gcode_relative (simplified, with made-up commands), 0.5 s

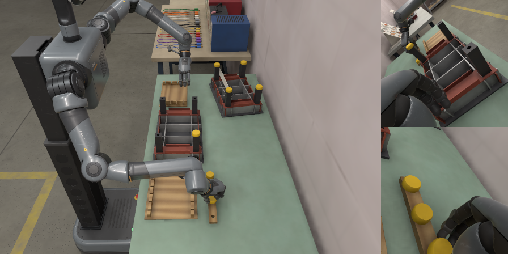R 584 -341 42, 0 0 -100, 77 63 0, 29, tips 16 24 123, 26 69 124, 6 69 124, -13 40 61. L 462 358 177, 1 -1 -100, -1 100 -1, 44, tips 17 -16 124, 26 -77 124, 6 -77 125, -15 -77 121. Base. Camera 489 -1073 1044, 1 76 -64, 100 -2 -1

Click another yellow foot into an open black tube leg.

T1 G91 G1 X-46.0 Y53.2 Z60.3 A-0.1 B-0.2 C11.9 S13.9
T1 M100 (ring) 0.0 1.0 -1.9
